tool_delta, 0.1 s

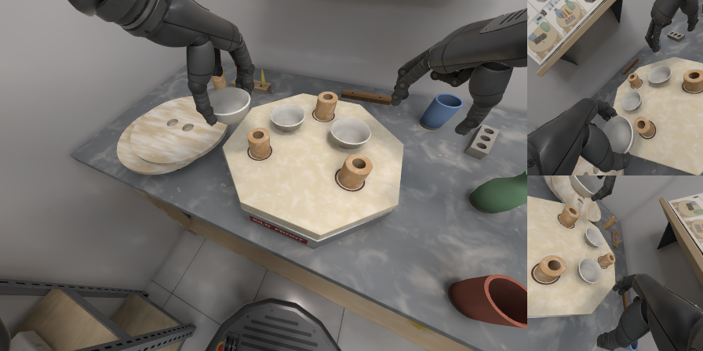R 242 199 245, 21 97 15, -58 0 82, 81, tips 15 -2 124, 24 95 126, 7 95 126, -10 40 66, -21 39 60. L -67 175 258, -1 100 0, -56 -1 -83, 60, tips 15 -7 124, 23 -83 126, 6 -82 125, -10 -43 56, -22 -41 51. Base. Camera 358, -6 83 56, 100 7 0

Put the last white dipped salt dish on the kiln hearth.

R500500500500500500499t500501500i500500500m500500500r500500500l500500500 L558503506501501513485t500488500i499506500m500507499r500500500l500500500 B500500500
